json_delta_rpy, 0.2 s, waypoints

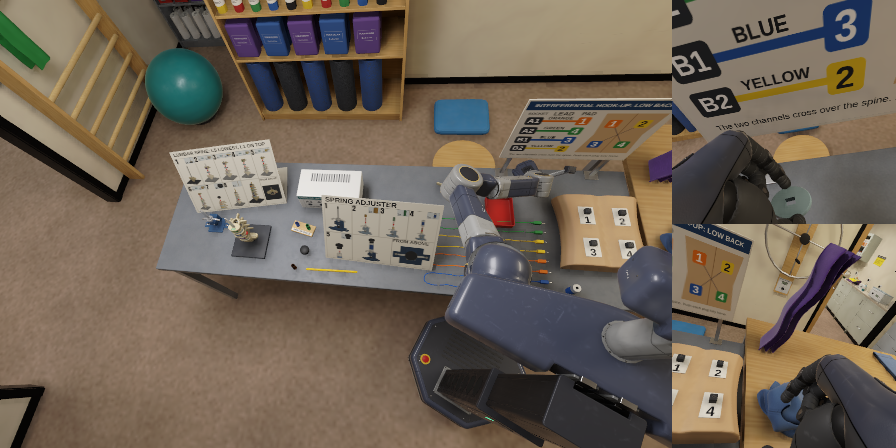R 423 -331 344, 16 26 -95, 99 0 17, 30, tips 15 16 125, 15 78 126, 7 43 74, -10 40 66, -22 39 59. L 654 177 112, 26 -28 -93, -74 -67 -1, 17, tips 15 -22 124, 15 -65 126, 6 -44 67, -10 -41 59, -21 -41 54. Base. Camera -218 319 1305, 27 32 -91, 52 -84 -14

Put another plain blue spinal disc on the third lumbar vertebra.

{"right": {"position": {"x": 0.0, "y": -0.1, "z": 0.1}, "grip": 0.32, "thumb": {"thumb_x": -0.1, "thumb_y": 0.1, "thumb_z": 0.0}, "middle": {"middle_x": 0.0, "middle_y": 0.0, "middle_z": 0.1}, "ring": {"ring_x": 0.0, "ring_y": 0.1, "ring_z": -0.4}, "little": {"little_x": 0.1, "little_y": 0.0, "little_z": 0.1}}, "left": {"position": {"x": -20.8, "y": -6.1, "z": 49.7}, "rotation": {"roll": -0.1, "pitch": 0.3, "yaw": -0.1}, "grip": 0.02, "thumb": {"thumb_x": 1.0, "thumb_y": -8.4, "thumb_z": -1.0}, "index": {"index_x": 1.0, "index_y": 8.6, "index_z": -2.1}, "middle": {"middle_x": 0.5, "middle_y": 0.0, "middle_z": -1.4}, "ring": {"ring_x": -1.0, "ring_y": -1.0, "ring_z": -1.5}, "little": {"little_x": 0.2, "little_y": -0.5, "little_z": -0.5}}, "base": {"forward": 0.1, "left": -0.2, "turn_left": 0.0}}
